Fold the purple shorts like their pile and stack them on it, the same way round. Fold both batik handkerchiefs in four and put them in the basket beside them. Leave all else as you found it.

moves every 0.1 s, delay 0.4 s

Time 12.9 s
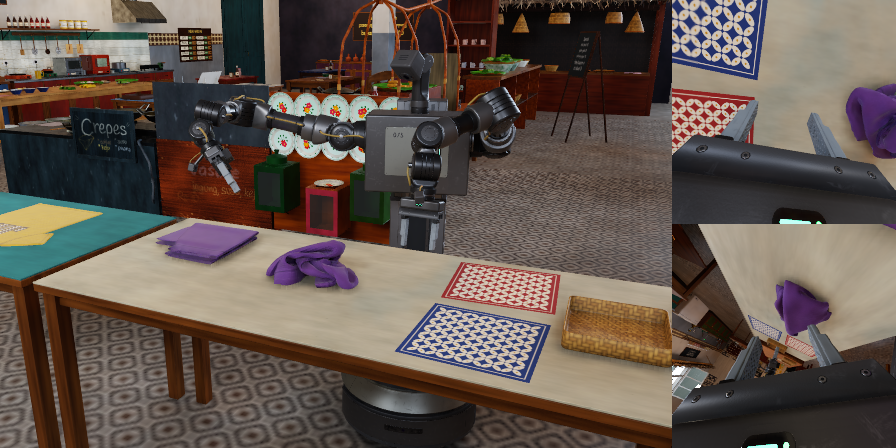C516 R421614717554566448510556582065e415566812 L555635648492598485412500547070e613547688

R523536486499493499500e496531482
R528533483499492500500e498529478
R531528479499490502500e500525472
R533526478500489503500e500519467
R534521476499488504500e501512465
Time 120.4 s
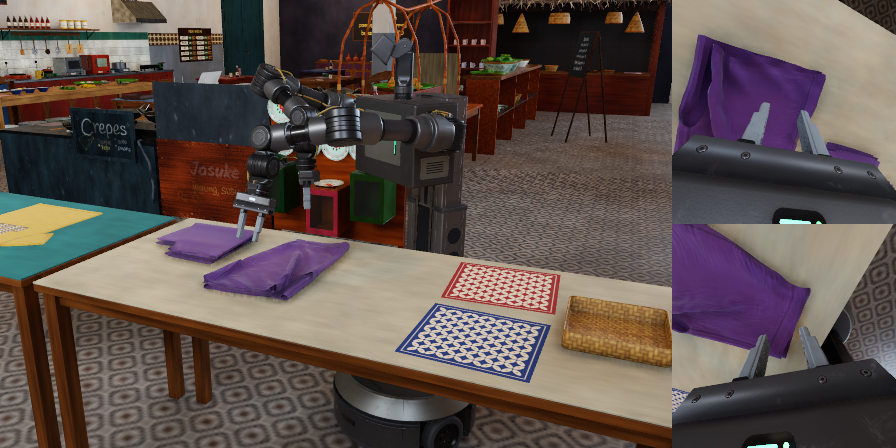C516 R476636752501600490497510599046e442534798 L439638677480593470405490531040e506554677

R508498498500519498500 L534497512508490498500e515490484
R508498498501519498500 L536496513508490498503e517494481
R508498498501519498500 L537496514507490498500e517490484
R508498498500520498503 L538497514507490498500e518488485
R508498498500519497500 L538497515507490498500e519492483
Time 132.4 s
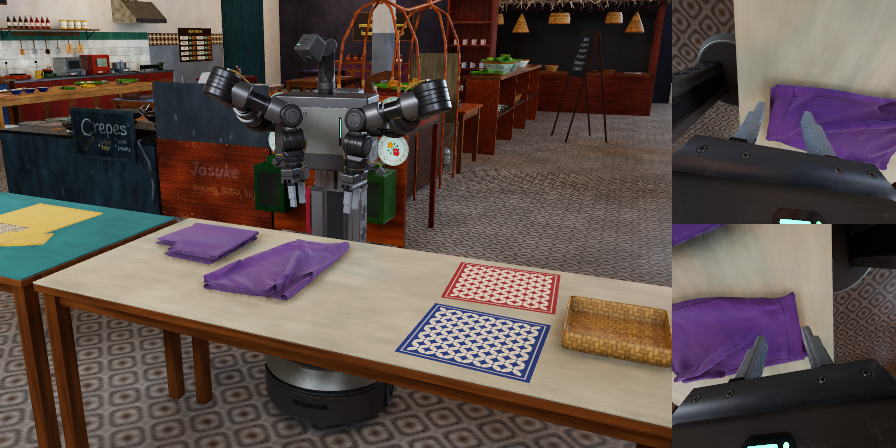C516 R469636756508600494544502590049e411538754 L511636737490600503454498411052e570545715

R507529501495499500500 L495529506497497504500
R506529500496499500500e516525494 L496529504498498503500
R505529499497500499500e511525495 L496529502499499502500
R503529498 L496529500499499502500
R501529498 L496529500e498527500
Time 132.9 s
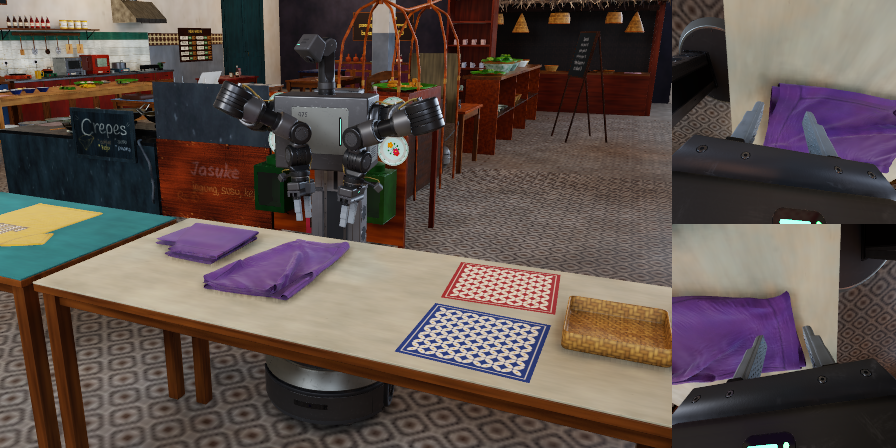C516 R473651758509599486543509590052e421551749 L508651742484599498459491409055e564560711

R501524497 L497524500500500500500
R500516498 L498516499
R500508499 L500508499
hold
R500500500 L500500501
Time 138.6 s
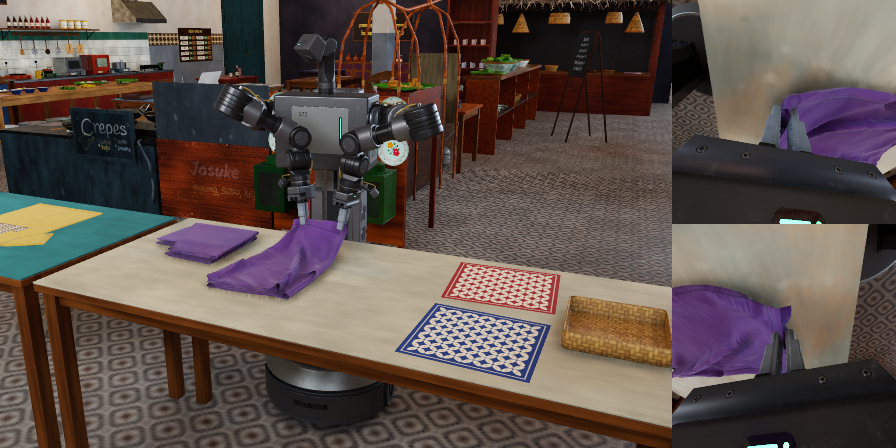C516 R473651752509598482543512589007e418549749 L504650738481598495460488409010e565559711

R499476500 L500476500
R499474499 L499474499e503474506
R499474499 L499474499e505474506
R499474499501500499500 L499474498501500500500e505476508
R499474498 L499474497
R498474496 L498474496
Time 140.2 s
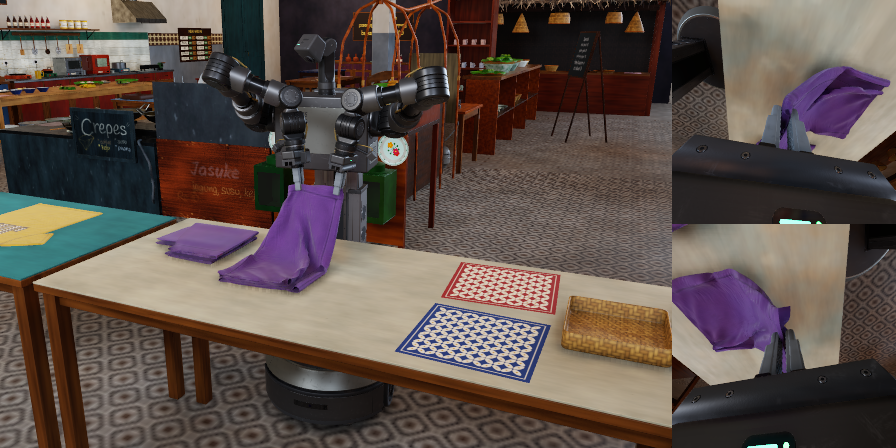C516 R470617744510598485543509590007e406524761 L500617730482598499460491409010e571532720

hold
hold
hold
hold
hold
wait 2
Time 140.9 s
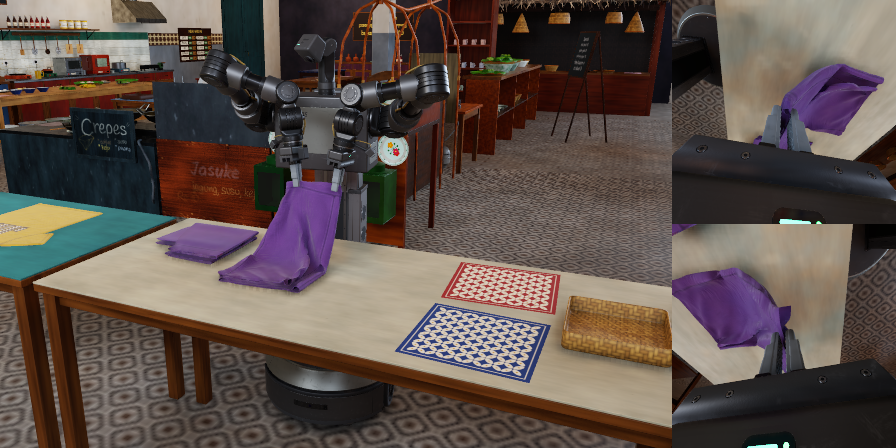C516 R469616743511598486543509590007e405523762 L499615728482598499460491409010e571532720

B505500501
B518500501
R499500499 B530500500
B534500500
B527500500
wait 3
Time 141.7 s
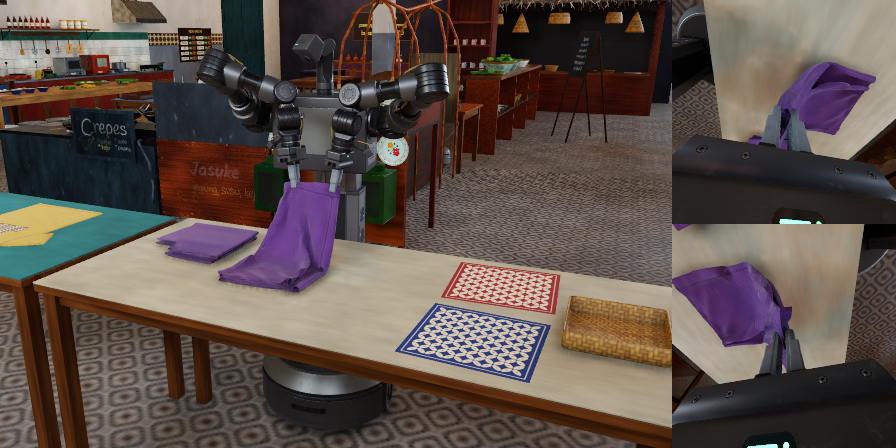C516 R466616733511598486543509590007e403523752 L496616718482598499460491409010e568532710

hold
hold
hold
hold
hold
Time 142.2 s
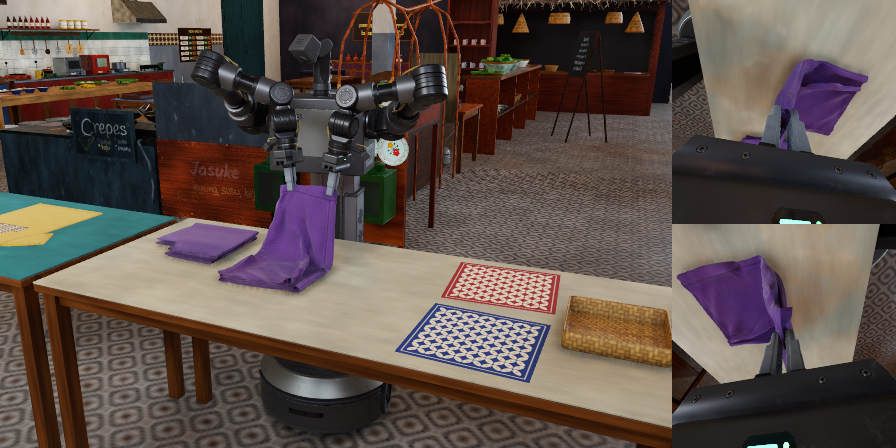C516 R466615731510598485542509590007e402523749 L496615717482598498460491409010e567531707

hold
hold
hold
hold
hold
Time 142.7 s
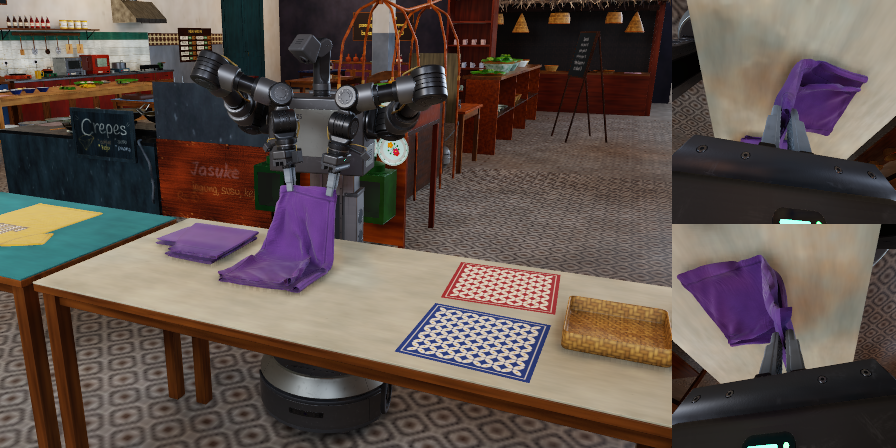C516 R465615730511598486543509590007e401523749 L496615715482598499460491409010e567532707

hold
hold
hold
hold
R497498493 L497498493
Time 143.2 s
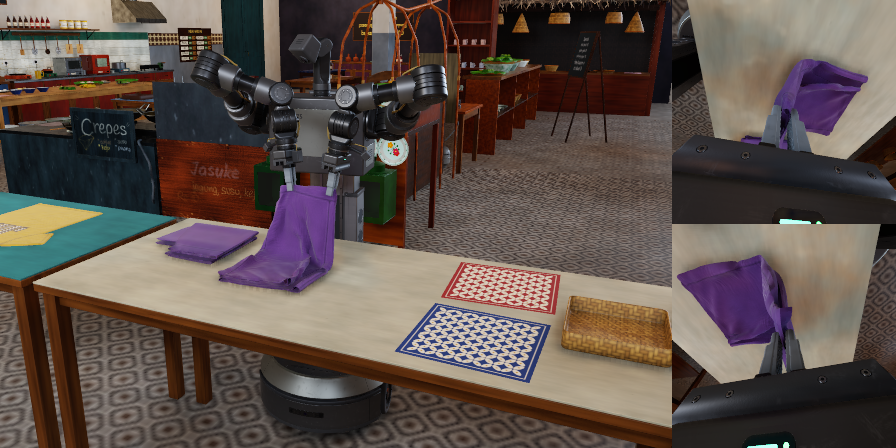C516 R465615730511598486543509590007e402523749 L496615715482598499460491409010e567532707

R494496487499500499500 L494496487499500500500
R490495480498501499500 L491495480498500501500
R487496475497501499500 L489496475498500501500
R486496471497500499500 L488496472498499501500
R487497471497500499500 L488497471498499501500
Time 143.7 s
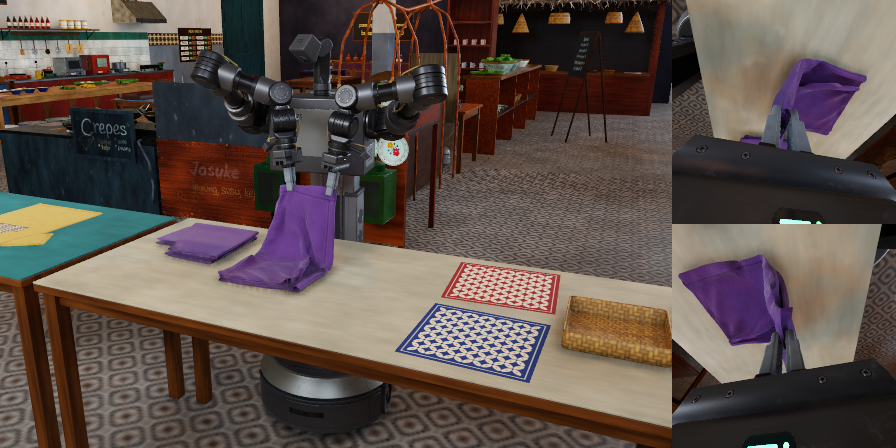C516 R464615727511598485542509590007e400523749 L495615713482598498460491409010e566532707

R487498471497500499500 L488499471497500500500
R487500472497500499500e494503501 L488500472498500500500e487500498
R487502471 L488502472e487501498
R486503472498501499500 L488503472
R487505472 L489506472
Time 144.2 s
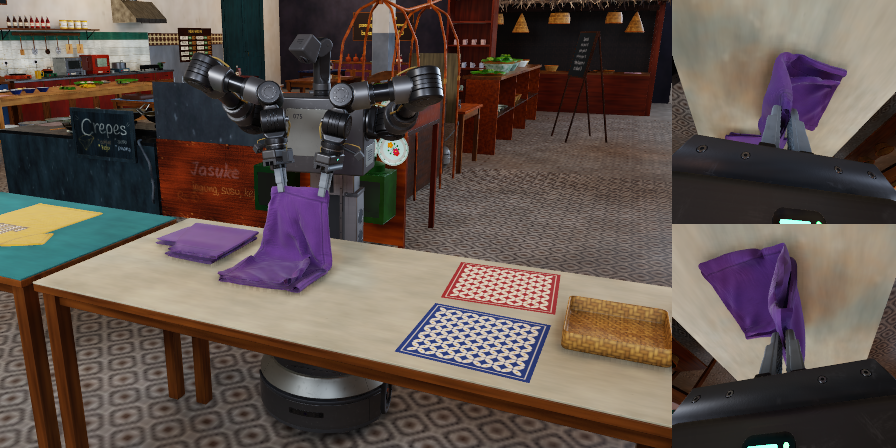C516 R458613713513597481543512589007e395526749 L488613699480598495460488409010e562533705

R487508472499500498500 L489508473
R488509473499500498500 L489510474
R487511473 L489511474
R488512473499500499500 L489512474
R489513474499500499500 L490513474
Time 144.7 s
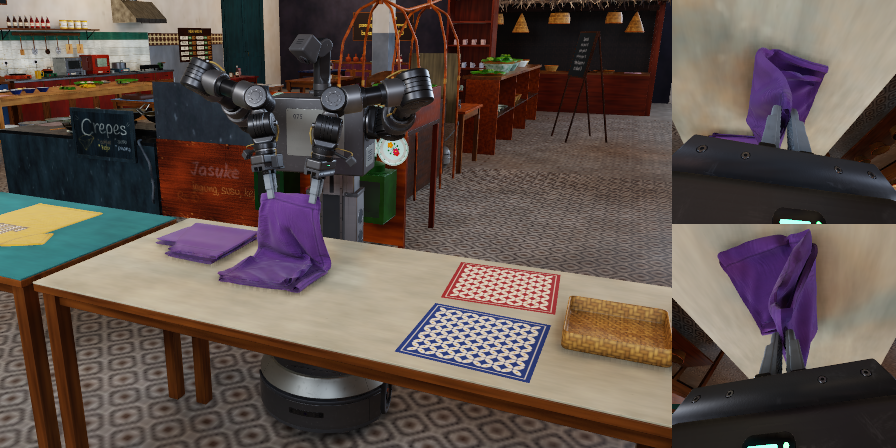C516 R452616698515596479544513589007e393530748 L482616685480598495461487409010e555535704

R488514475 L490514474
R488515475499500499500 L490515475
R489516477e506512493 L490517476
R490519478 L491519478
R491520479 L492521479
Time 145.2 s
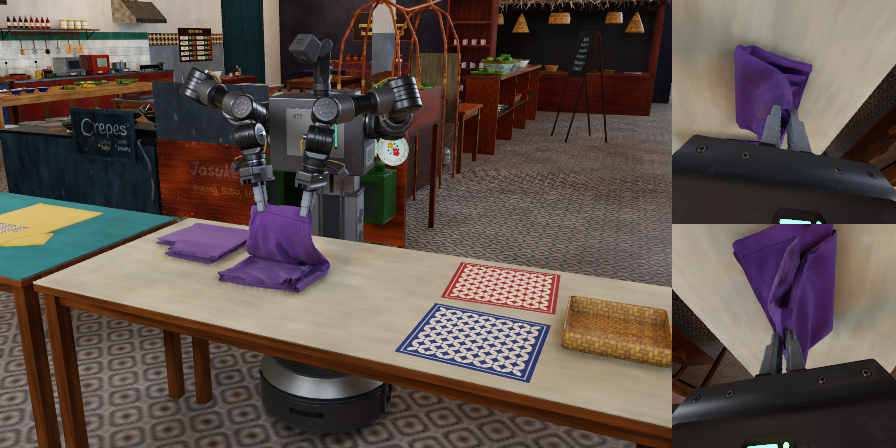C516 R446622685517596478544513589007e393538744 L477622671480598495461487409010e545541701

R491522480 L492522479
R491523480 L492523480
R491523481 L493524481
R492525483 L493525482
R492525484 L493526483
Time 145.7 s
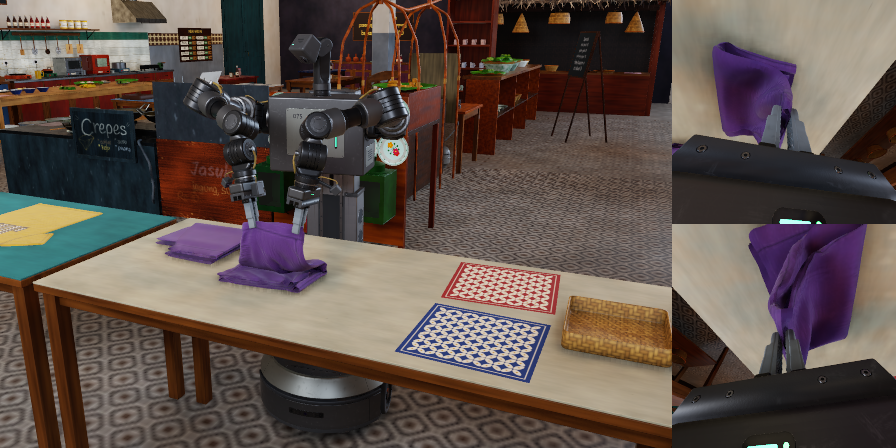C516 R441632673518596478544512589007e397546740 L472632660480598495460487409010e534549700

R493526485 L494526484
R493526485 L494527485
R493528486 L495528486
R494528488 L495529487
R495529489 L496530488e476529509
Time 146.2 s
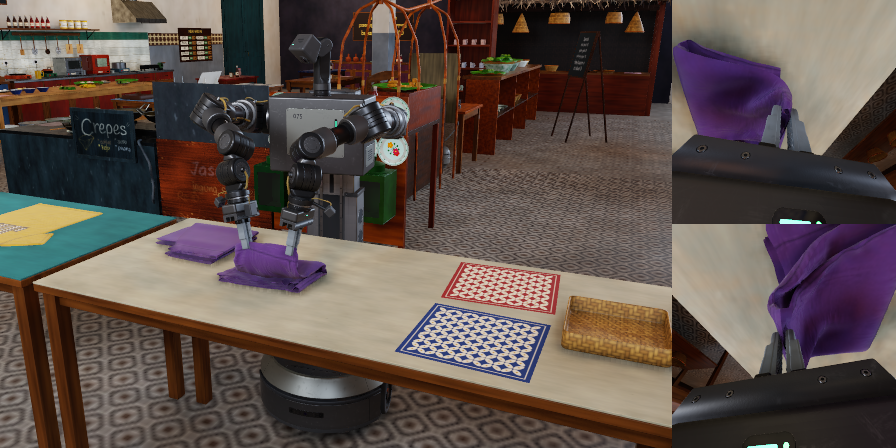C516 R437645664518596478544512589007e403558736 L468644651480598495461487409010e522560701

R495528490 L497529489e478532512
R496523492 L498524492e482530511
R497516495 L499517494e487524508
R498508498 L500508497e494512504
Le498505502
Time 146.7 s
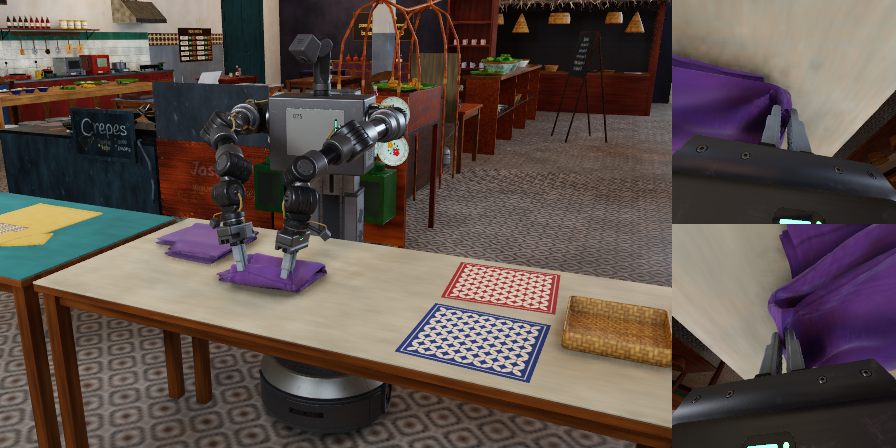C516 R434659658518596478544512589007e412572734 L465659645480598495460487409010e509575705

hold
L501501500
hold
hold
R500500500500500501519 L501500500499500500518
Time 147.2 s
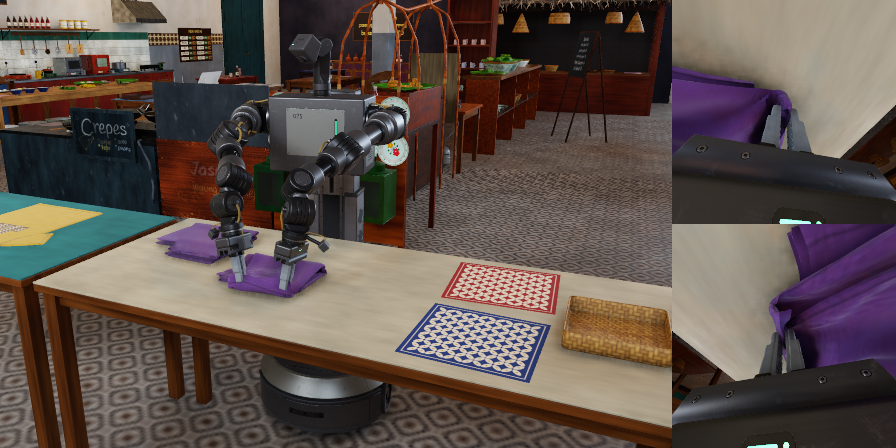C516 R434664657518596477544513589007e415577734 L465663643480598494461487409010e505582708

hold
hold
hold
hold
R500499500
hold
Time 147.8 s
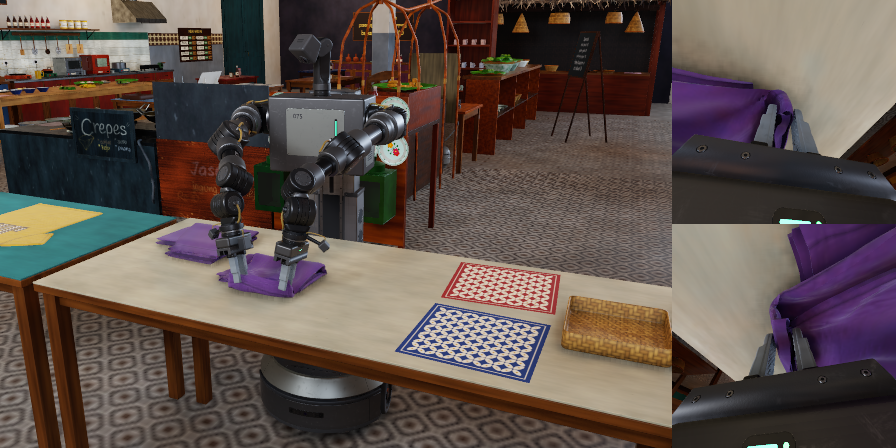C516 R434664657517596477544513589026e415577734 L465663643480598493460486409028e506581707

hold
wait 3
R497500494496501501500 L497500494497499502500
R494499487493502503504 L494500487493498503500
R491498482489504505500 L492499482489498505500
R491496480487504506505 L490496480487498506503
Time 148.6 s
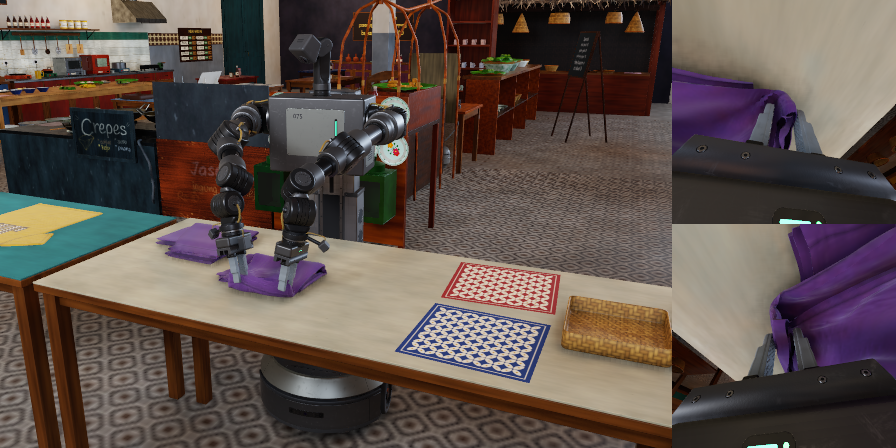C516 R434664656517596477544513589026e415577734 L465663643480598494461486409028e506581707

R491487480487504506500 L492487479487498506500
R493478483489503505504 L492478483488498506507
R495472491493502504500 L496470491492499504500
R499470501497501503505 L500468499496499501505
R501470512501500502500 L505471509501500499500
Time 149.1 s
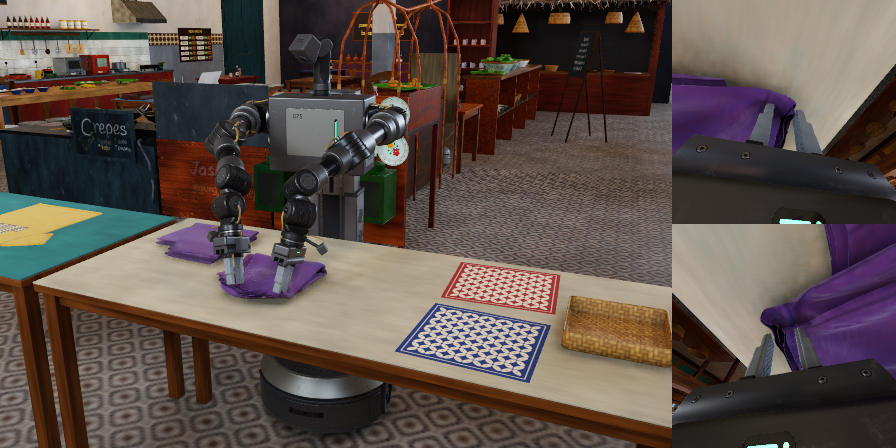C516 R430662648508591459547533582031e412576734 L461662634473593476466467412031e511580704

R503474520505499502505 L508475517504501498504
R504479526506499501500 L512478522504501498500
R506482529506499501505 L513482524504501498505
R506486532506499501500 L515486526505501497500
R507490533507499500503 L514490528505501497504
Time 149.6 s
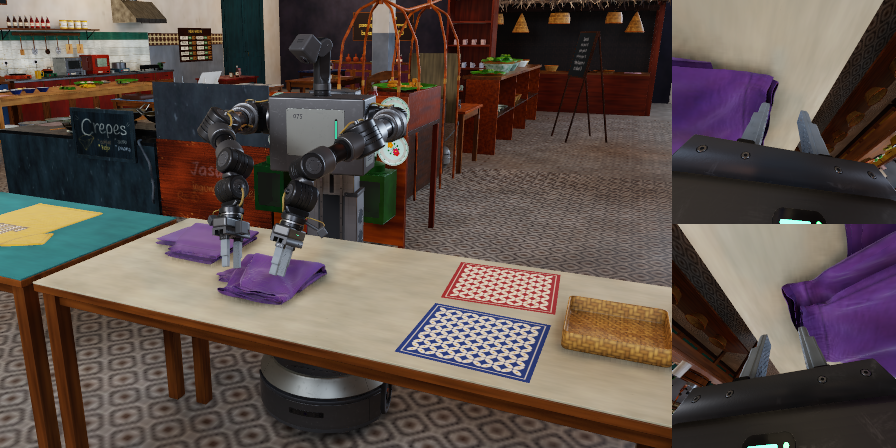C516 R429647650503590456546538580045e406563735 L462647635472591470467462414044e522567700

R506495534507499500500 L514495530505500496500
R507499534506499501504 L514499530504500496503
R507501534506500501500e492489505 L515500530504501496500
R508500534506500500503e492489505 L515500530504501496503
R508499534506499500500e494490504 L515500530504500496500
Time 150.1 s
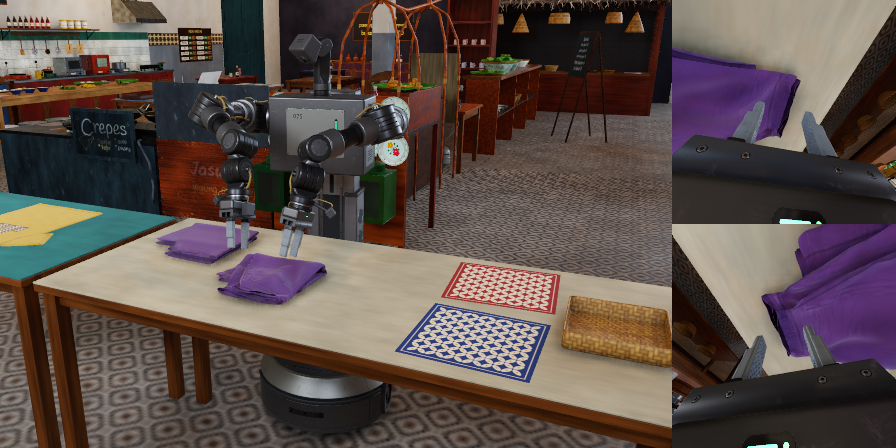C516 R432640666502594465544530585053e399553738 L469640649476594477464470412053e535558698

R508500535506499501503 L515500531503500496504
R507500535505499501500 L514500532503501497500
R508500534505500500503 L514500531504501497500
R508500533505500500500 L515500531504500496500
R508501534506500501503 L514500531503500496505e509493501
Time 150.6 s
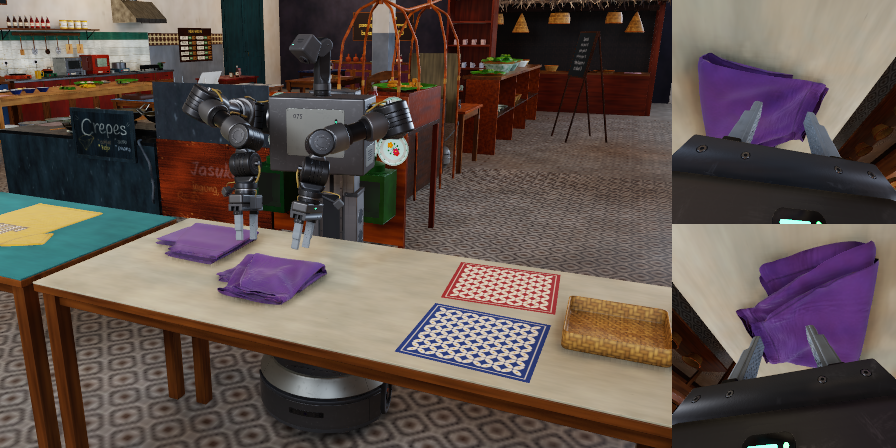C516 R436640683501597475543522587063e395548740 L476640665482597483462477410063e543555698

R507501534505499501500 L514500532503501497500e509494501
R508500534505499501500 L514500531503501497500e508495501
R507499527504500500500 L511500524503500497500
R504500518503500500500 L507500517502500498500
R501501509 L503500509
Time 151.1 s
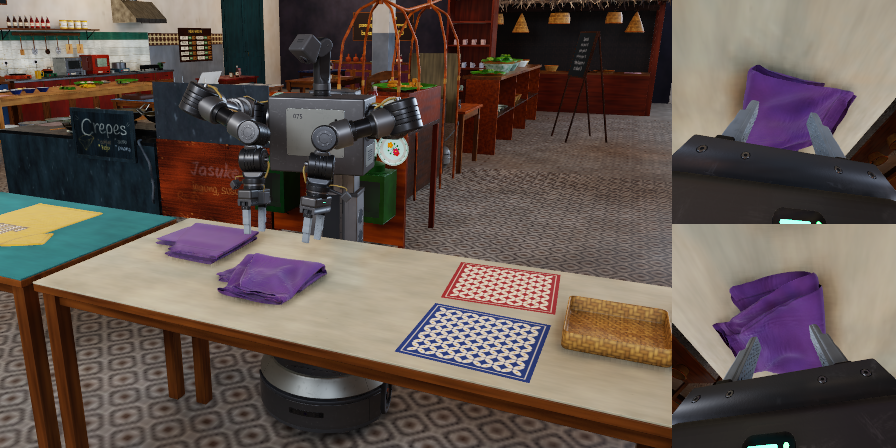C516 R439641701500599483542516589069e392546742 L483640681487598488460484410068e549553698

hold
hold
hold
R501504500 L500505500
R501510500500500501497 L499511500500500499497
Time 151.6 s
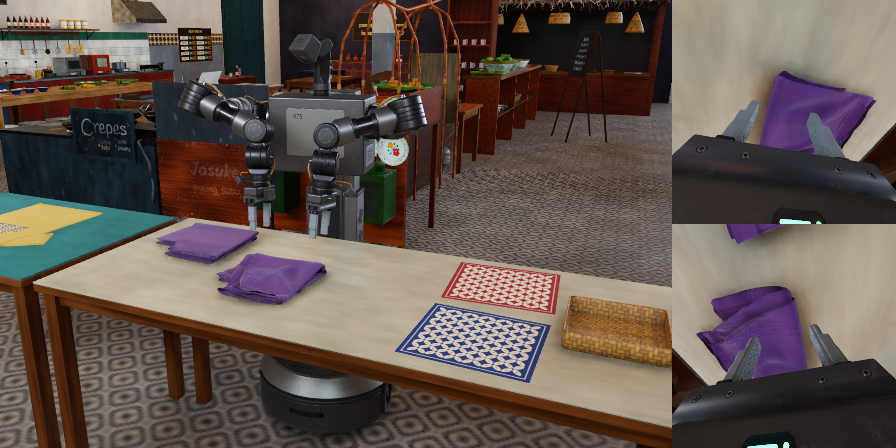C516 R441641709500599487542512590069e392545742 L487640689490599491459488409068e551552698

R501517500499500501500e505508496 L497517500
R502521499499500501496 L496521500
R502522499499500501500 L497523501499500500500
R502522499499500501500 L498523501499500500497
R501523499499500501500 L498523500
R501523499499500501500 L498523500499500500500
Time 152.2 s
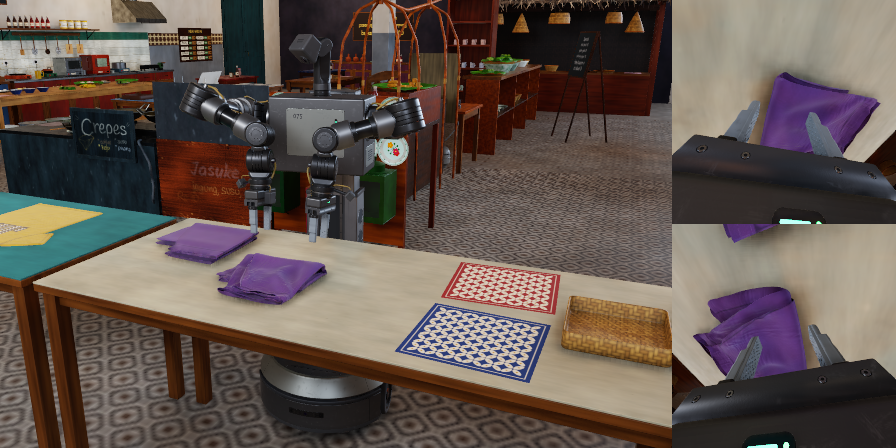C516 R442646709499599486542513590064e394549741 L486645689491599491459488409065e549556698

R500523499 L498523500
R500523499499500501497 L499522499e493513500
R500522499e504515497 L499522499
R501521499500500500500e505513497 L499521499500500500500
R500516499 L499517499
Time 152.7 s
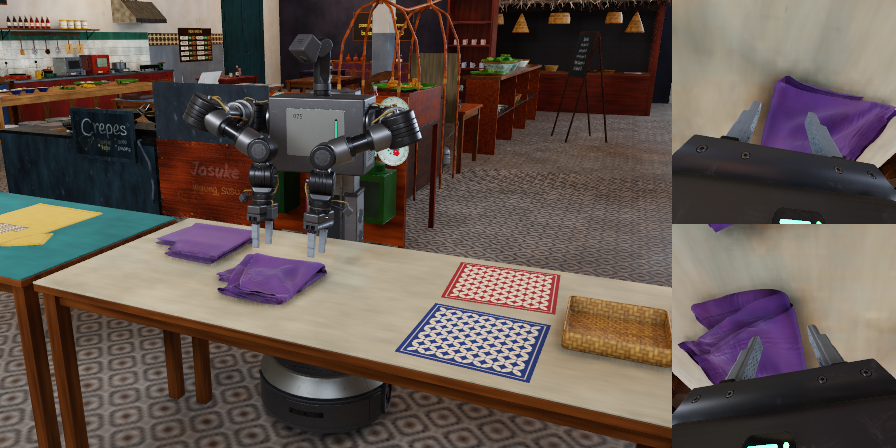C516 R442657709497599485542515590064e396558738 L485658689491599490459487410062e546565697

R500514500 L500514500
R500506499 L499506500
hold
hold
L500501500
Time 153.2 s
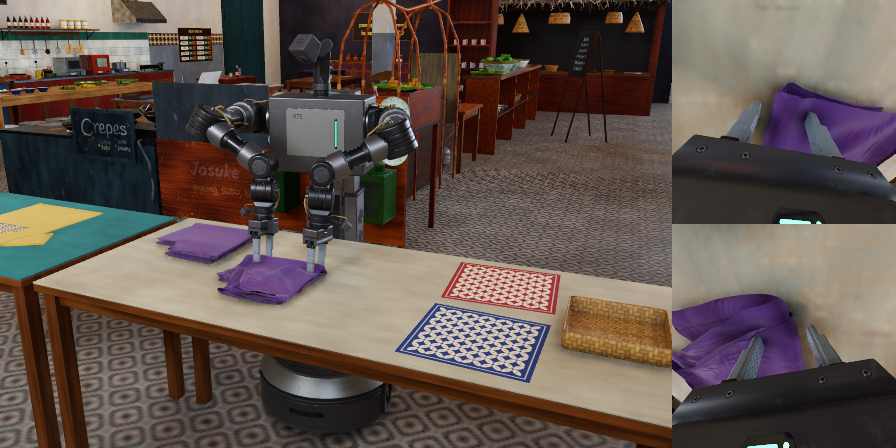C516 R443668708497599485541515590061e398565737 L484668688491599490459487410062e544571697

R499501500
R499501499500500500495 L500501500501500500493
L499501499
R498501498501500500494 L499501498500500500488
R498501498 L499501498
R498500498500500500495 L499500499501500499495
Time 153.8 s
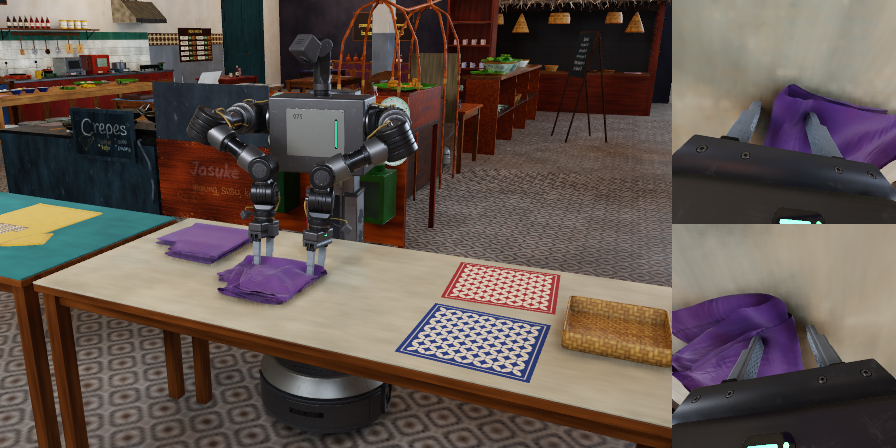C516 R443669708496599484541516590061e398565737 L484669688491599489459486410062e544571697

R499500497 L499500498
R499500497500500500492 L499501498500500500493
R499500498 L499501498500500500500
R499500498500500500496 L499501498500500500495
R499500497 L499500498
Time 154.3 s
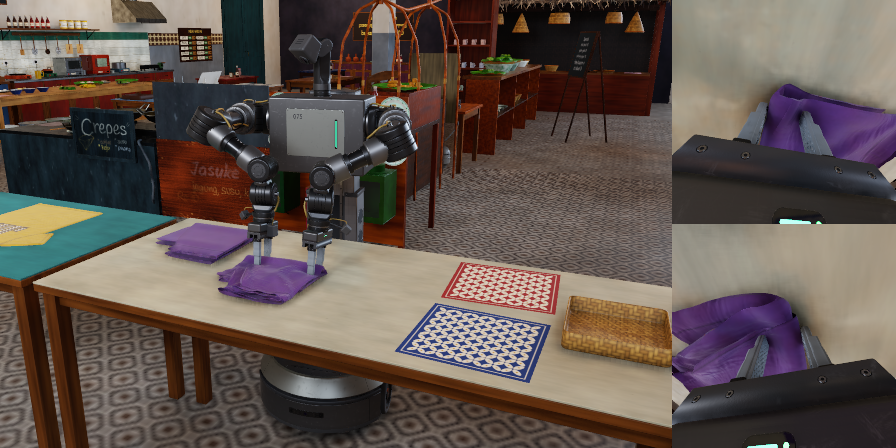C516 R442669707496599484541516590046e398565737 L484669687491599489459487410046e543571697

R498501497500500500494 L499501498501500500495
L499501497
R498501497500500500495 L499501497500500500494
hold
R499501497500500500494 L499501498500500499494
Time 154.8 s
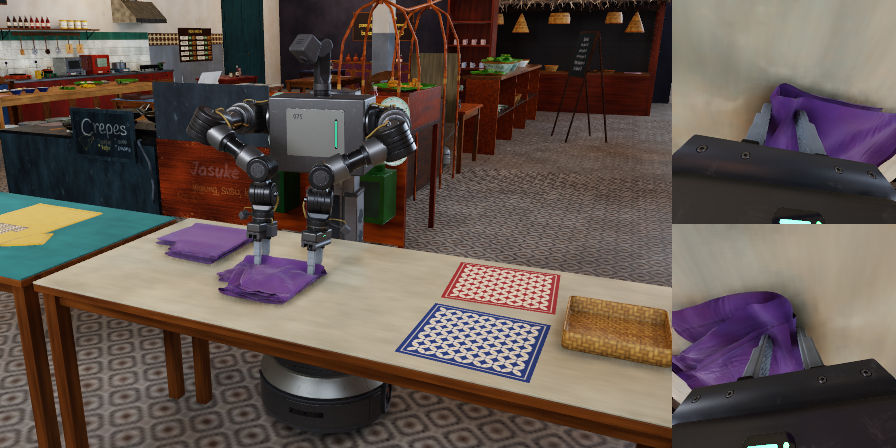C516 R442668706496599484541516590030e398565737 L483669686491599489459486410030e543571697

R499501497 L499501497
R499501497500500500494 L499501497501500500493
R498501497 L499501497
R498501497501500500493 L500502497500500500494
L500502497
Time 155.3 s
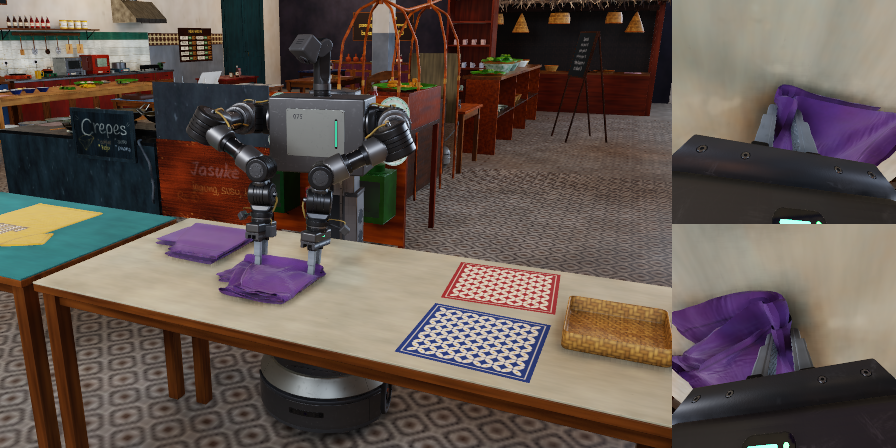C516 R441668704496599484541516590019e398565737 L482669685492599489459487410020e542571697

R499501498500500500500 L500502498
hold
hold
R499501499500500500490 L501502499500500499490
hold
